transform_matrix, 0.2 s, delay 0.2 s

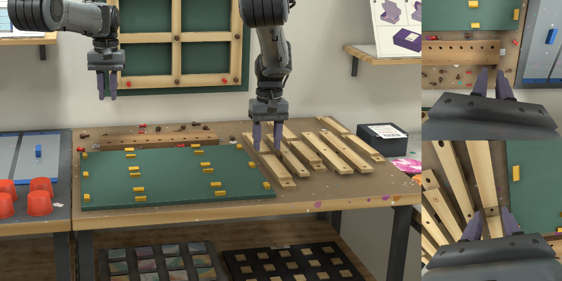R 166 -357 42, 0 0 -100, 10 99 0, 45. L 394 24 143, 0 0 -100, 29 96 0, 22. Base. Camera -1294 260 608, 90 -28 -33, -30 -95 2
right matrix: -0.995 0.102 0.000 0.166 0.102 0.995 -0.002 -0.357 -0.001 -0.001 -1.000 0.042; gripper: 0.045
left matrix: -0.956 0.292 -0.005 0.394 0.292 0.956 0.000 0.024 0.004 -0.001 -1.000 0.143; gripper: 0.022
base: 0.000 0.000 0.000

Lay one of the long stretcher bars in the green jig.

right matrix: -0.995 0.101 0.002 0.165 0.101 0.995 -0.002 -0.357 -0.002 -0.002 -1.000 0.015; gripper: 0.005
left matrix: -0.956 0.292 -0.005 0.394 0.292 0.956 0.000 0.024 0.005 -0.002 -1.000 0.142
